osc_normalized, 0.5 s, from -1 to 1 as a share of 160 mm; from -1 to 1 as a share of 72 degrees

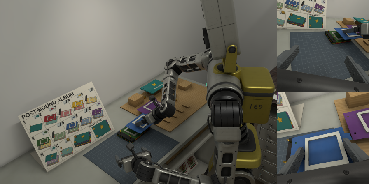R 431 -172 74, 69 -38 -61, -49 -87 0, 92. L 425 147 126, 50 -78 -37, -84 -54 0, 110. Base. Camera 134 1005 973, 22 -83 -51, -97 -21 -8

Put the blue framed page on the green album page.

[0.011, 0.010, -0.011, -0.003, 0.001, 0.004, -0.42, 0.000, 0.000, 0.000, 0.000, 0.000, 0.000, -1.00, 0.000, 0.000, 0.000]
